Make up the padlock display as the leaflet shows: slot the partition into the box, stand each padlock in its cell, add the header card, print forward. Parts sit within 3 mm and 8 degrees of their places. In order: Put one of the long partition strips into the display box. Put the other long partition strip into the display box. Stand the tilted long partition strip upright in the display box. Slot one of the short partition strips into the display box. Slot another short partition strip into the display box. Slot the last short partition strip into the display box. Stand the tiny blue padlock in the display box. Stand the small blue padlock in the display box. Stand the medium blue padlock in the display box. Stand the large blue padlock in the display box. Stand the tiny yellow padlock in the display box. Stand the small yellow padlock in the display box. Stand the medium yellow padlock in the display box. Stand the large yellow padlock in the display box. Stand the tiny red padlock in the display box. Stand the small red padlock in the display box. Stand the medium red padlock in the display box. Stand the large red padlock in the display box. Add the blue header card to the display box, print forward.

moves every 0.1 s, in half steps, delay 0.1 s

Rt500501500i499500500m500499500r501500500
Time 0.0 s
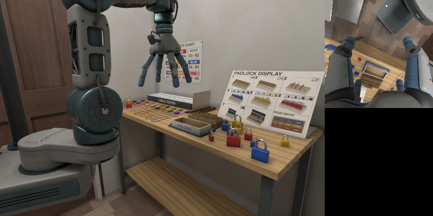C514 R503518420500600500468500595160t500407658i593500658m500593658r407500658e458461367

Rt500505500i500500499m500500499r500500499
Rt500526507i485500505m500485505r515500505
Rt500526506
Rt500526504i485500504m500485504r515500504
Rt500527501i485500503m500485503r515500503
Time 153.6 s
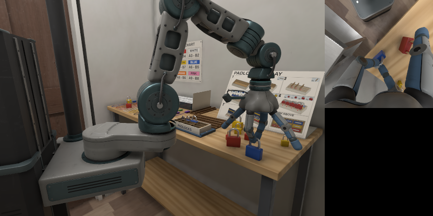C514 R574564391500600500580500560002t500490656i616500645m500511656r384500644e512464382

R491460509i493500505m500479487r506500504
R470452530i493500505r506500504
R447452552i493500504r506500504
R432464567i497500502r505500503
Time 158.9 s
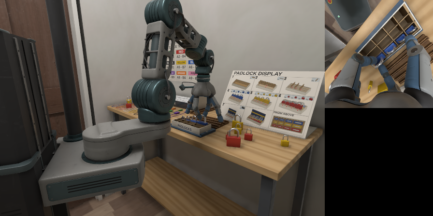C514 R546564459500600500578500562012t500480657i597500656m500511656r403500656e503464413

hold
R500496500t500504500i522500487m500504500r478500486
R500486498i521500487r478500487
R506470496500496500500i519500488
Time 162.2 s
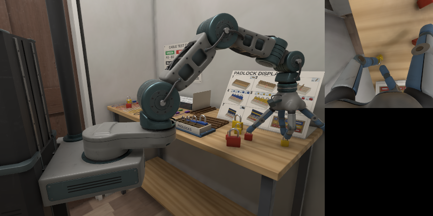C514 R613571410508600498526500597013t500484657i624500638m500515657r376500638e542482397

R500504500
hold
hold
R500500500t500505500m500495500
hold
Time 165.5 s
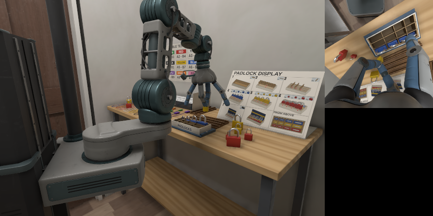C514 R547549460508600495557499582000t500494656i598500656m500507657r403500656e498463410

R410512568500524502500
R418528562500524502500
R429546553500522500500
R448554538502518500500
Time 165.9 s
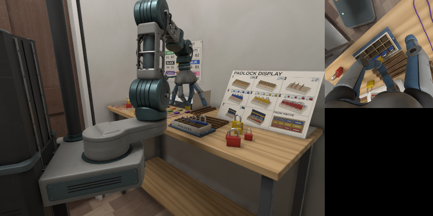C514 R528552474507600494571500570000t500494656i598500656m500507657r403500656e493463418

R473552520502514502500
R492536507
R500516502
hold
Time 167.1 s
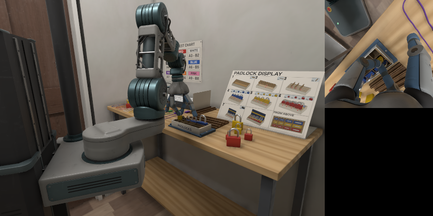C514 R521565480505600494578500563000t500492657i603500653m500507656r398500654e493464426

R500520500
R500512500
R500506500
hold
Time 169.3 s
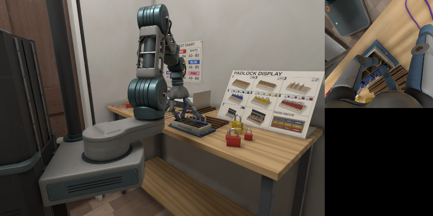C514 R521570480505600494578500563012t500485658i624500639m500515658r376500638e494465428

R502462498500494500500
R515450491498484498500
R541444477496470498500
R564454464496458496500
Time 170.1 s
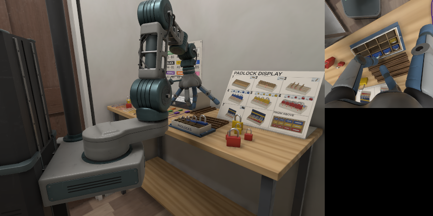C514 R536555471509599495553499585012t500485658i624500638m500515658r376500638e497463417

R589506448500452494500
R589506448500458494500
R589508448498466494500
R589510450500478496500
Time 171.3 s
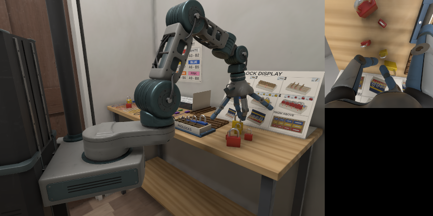C514 R586562443515599499506500600012t500485658i624500638m500515658r376500638e520469409

hold
hold
R488514505501504508500
R479530509501506514500
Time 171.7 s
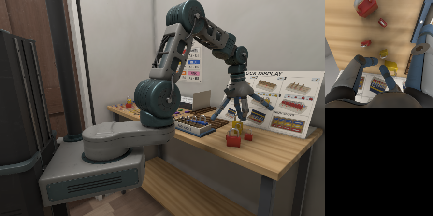C514 R586562443516599499506500600012t500485658i624500638m500515658r376500638e520469409

R484540507501506512500
R494540502
R500528500
R500514500
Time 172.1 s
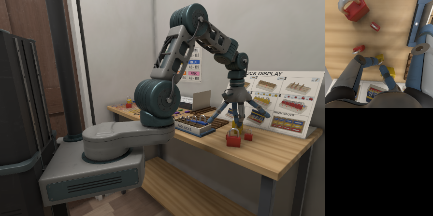C514 R583570444508600499510500600012t500485658i624500638m500515658r376500638e523471411

R500506500
hold
hold
hold
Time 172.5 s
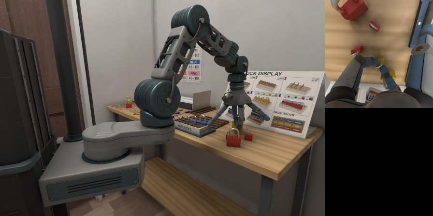C514 R583572444508600499510500600012t500485658i624500638m500515658r376500638e524472411

Rt500505500m500495500
hold
Rt500506500m500494500
Rt500506500m500494500
Rt500502499m500498499
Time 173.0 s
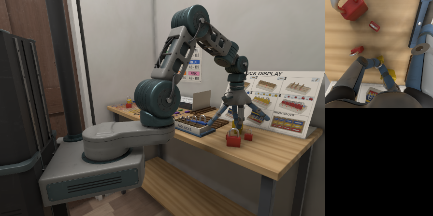C514 R583572444509600499510500600003t500489658i624500638m500511658r376500638e524472411

Rt500505497i499500501m500492496r502500502
Rt500507495i495500504m500488493r505500505
Rt500504498i493500506m500493496r507500506
Ri493500506r507500505
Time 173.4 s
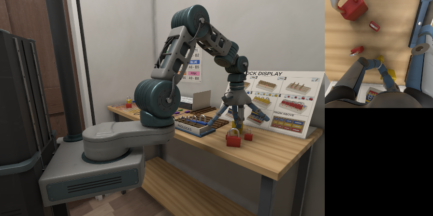C514 R583572444509600499510500600000t500493657i621500641m500508657r379500641e524472411

R500486500t500504498i493500505m500493496r507500505
R498466500i493500505r507500505
R492440503i494500504r507500505
R482416507t500505498i493500505r507500505
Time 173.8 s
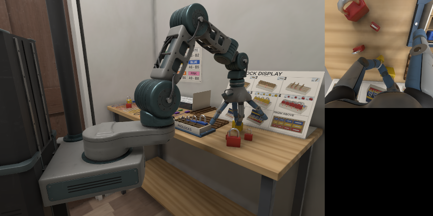C514 R583569444509600499510500600000t500492657i613500647m500508657r386500646e523471411

R465410518t500506497i493500505m500491495r507500504
R446420530t500507496i493500504m500489494r507500504
R428440539500506500500t500508496i496500502m500488493r507500504
R415462544500518500500t500508495m500486492r507500504
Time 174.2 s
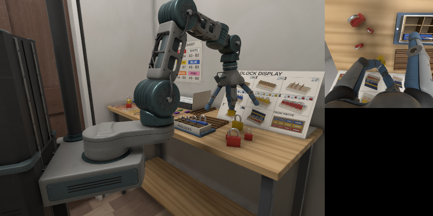C514 R574550449509600499510500599000t500493657i605500653m500508657r396500652e513466408

R407482548500530502500t500509495i496500502r506500503
R403496549498540502500i495500502
R405504549498544502500
R405508549500544500500i496500502
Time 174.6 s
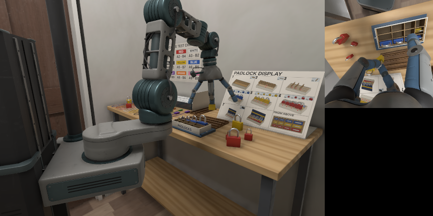C514 R554546459509600497534500594000t500493657i600500654m500508657r402500656e502463409

R405512551500544500500
R405516549500544502500
R417530544500544502500
R436550532500540502500
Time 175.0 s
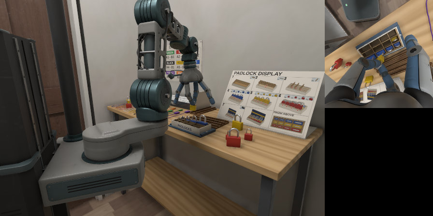C514 R534550469507600494562500578000t500493657i598500656m500508657r402500656e494462414

R459558521500532502500
R483552509502522502500
R494534502502512500500
R500514498
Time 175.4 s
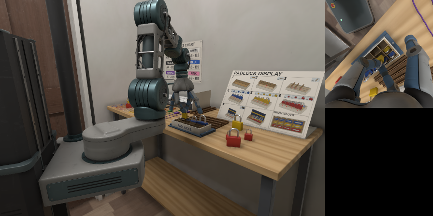C514 R527561473506600493578500563000t500493657i597500656m500508657r402500656e493463420

R500502500
hold
hold
R502504500
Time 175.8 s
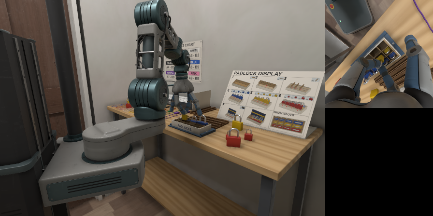C514 R527562473506600493578500563000t500493657i597500656m500508657r402500656e493463421

R502510500
R500518500
R498522500
R498524498
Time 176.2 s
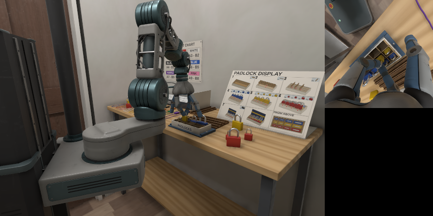C514 R527565473506600493578500563000t500493657i597500656m500508657r402500656e494463422

R500524498
R502516500
R500508500
hold
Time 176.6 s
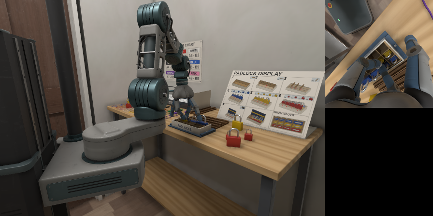C514 R527569473506600493578500563000t500493657i597500656m500508657r402500656e495464424

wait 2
Rt500507495i502500499m500487492r498500499
Rt500501498i513500493m500495496r487500493
Rt500494500i521500487m500504499r479500487
Rt500492501m500508501r481500487
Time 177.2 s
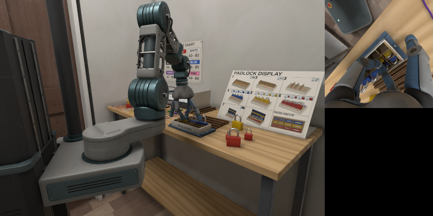C514 R527569473506600493578500563000t500493657i598500656m500508657r402500655e495464424

Rt500492502i514500490m500509502r486500490
Rt500495501i510500492m500507502r491500492
Rt500499500m500503500
hold
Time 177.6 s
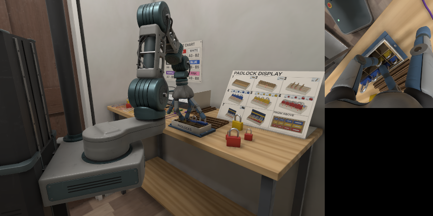C514 R527569473506600493578500563011t500484658i619500642m500514657r380500642e495464424

Rt500501500m500499500
hold
hold
R500494500m500501500
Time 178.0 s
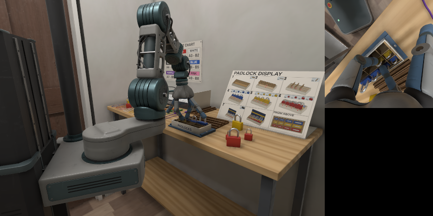C514 R527569473506600493578500563012t500484658i624500638m500515657r376500638e495464424

R500486500m500501500
R500476500
R500468498498500500500
R500454500e497496478
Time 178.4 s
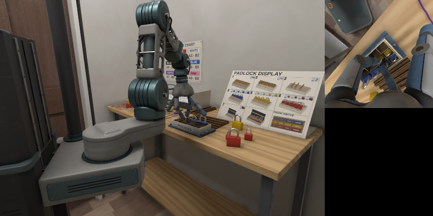C514 R527565473506600493578500563013t500484658i624500638m500516657r376500638e494464423

R500440500
R502434500
R500438502
R500462502
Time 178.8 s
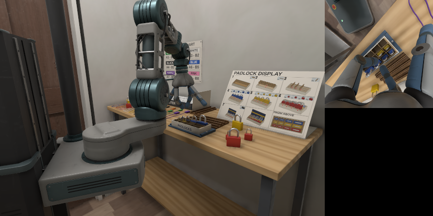C514 R527553473506600493578500563013t500484658i624500638m500516657r376500638e492463418

R500486500
hold
hold
hold
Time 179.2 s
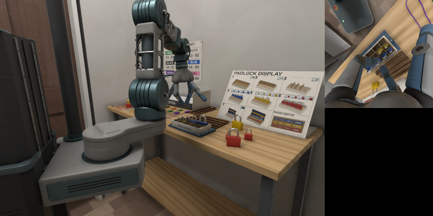C514 R527549473506600493578500563013t500484658i624500638m500516657r376500638e492462417

B497500505
B493500515
B488500526
B483499536
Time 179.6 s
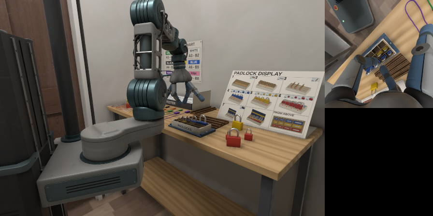C514 R522549475506600493576500565013t500484658i624500638m500516657r376500638e490462417

R498500500 B478499545
R496500500500498500500 B474499553
B471498560
B468498567
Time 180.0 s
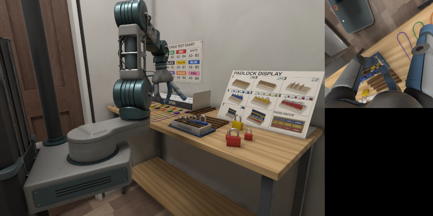C514 R498549483507600494566500575013t500484658i624500638m500516657r376500638e476462421

R498498500 B465498571
B463497574
B461497579
R498500500 B461497579
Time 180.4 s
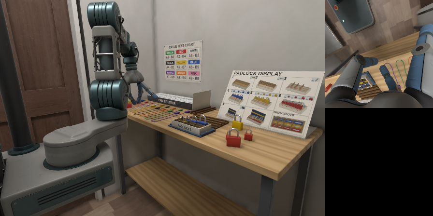C514 R460549488508600495547500588013t500484658i624500638m500516657r376500638e453462423

B461497578
B462497577
B463497574
B465497570
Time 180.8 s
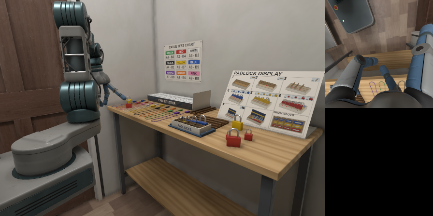C514 R423549484509600497527500596013t500484658i624500638m500516657r376500638e426462418

R502500500 B467498564
B471498556
B475498550
B479499542
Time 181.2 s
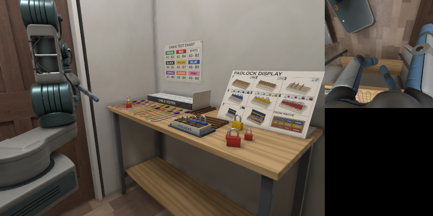C514 R386549472509600499505500600013t500484658i624500638m500516657r376500638e406462410

R502500500 B483499532
B488499523
R504500502 B494499514
B500499507
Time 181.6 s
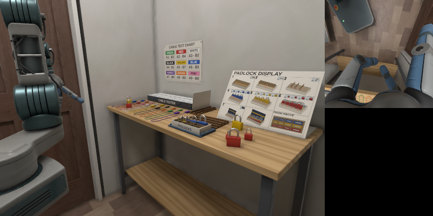C514 R372549465509600500496500600013t500484658i624500638m500516657r376500638e396462403

B507500512
B516500525
B525500541
R498502502 B533501554
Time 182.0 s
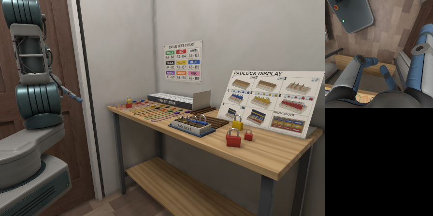C514 R369549468509600501492500600013t500484658i624500638m500516657r376500638e395462406

B539502566
B544503572
R498500500 B547503576
B549504577
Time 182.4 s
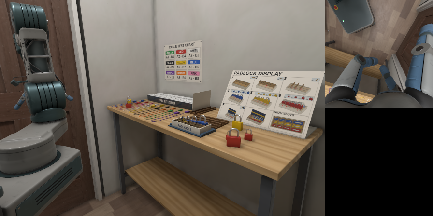C514 R350549478509600502473500596013t500484658i624500638m500516657r376500638e388462421

B549504577
B546504572
B542503564
B536503554
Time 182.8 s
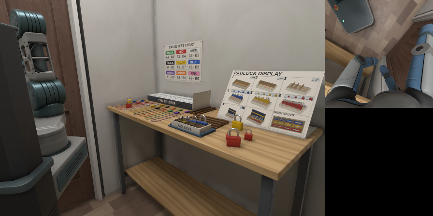C514 R326549485508600504453500588013t500484658i624500638m500516657r376500638e376462439

R502500500 B529502543
B520502529
R502498500 B511501514
R504498502 B504501500
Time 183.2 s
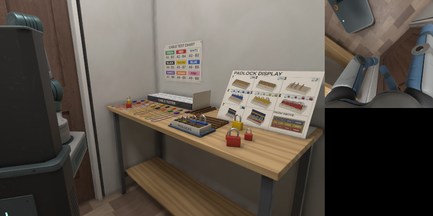C514 R312550487508600505442500582013t500484658i624500638m500516657r376500638e366462448

B503501490
B506501481
B510501473
R500500502500502500500 B513501463
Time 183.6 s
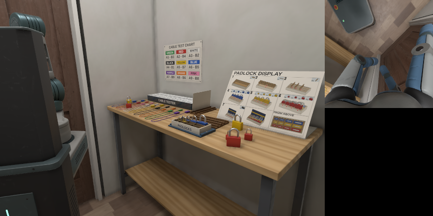C514 R316549492508600505445500584013t500484658i624500638m500516657r376500638e367462451

B516500454
R502500502 B519500446
B522500440
B524499433
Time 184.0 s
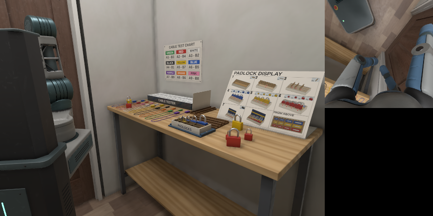C514 R327549507509600504456500590013t500484658i624500638m500516657r376500638e374462461

B526499425
B528498420
R502500500 B530498417
B531498415
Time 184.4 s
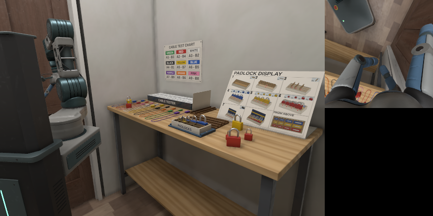C514 R354549533509600502478500598013t500484658i624500638m500516657r376500638e387462475

B531498414
B531497412
B531497414
B530497418
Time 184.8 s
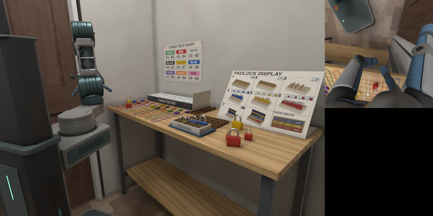C514 R390549553509600500503500600013t500484658i624500638m500516657r376500638e406462489

B529497422
B528497425
B526498432
B524498439
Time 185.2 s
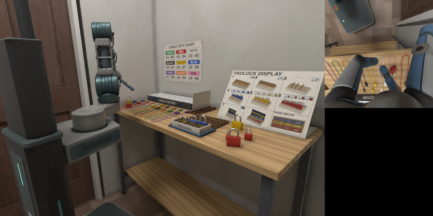C514 R426549563509600497526500597013t500484658i624500638m500516657r376500638e427462497

B521498445
B518498452
R498500500 B515499462
B512499472
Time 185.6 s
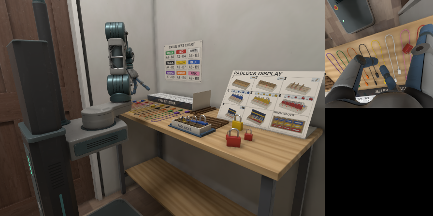C514 R449549565508600496540500592013t500484658i624500638m500516657r376500638e444462499

B508499479
B505499487
R496498500
hold
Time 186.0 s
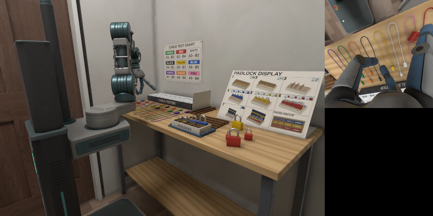C514 R460549565508600496546500589013t500484658i624500638m500516657r376500638e450462500

hold
R502500498
hold
hold
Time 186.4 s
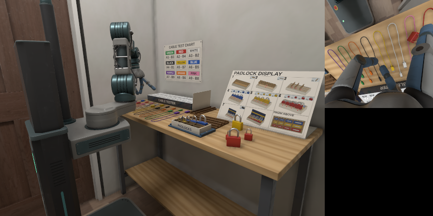C514 R460549565508600496546500589013t500484658i624500638m500516657r376500638e450462500

R491502519502494500500t500499500 B500500500
R483504543506486500500
R473508568510476499500
R464510583512470499500
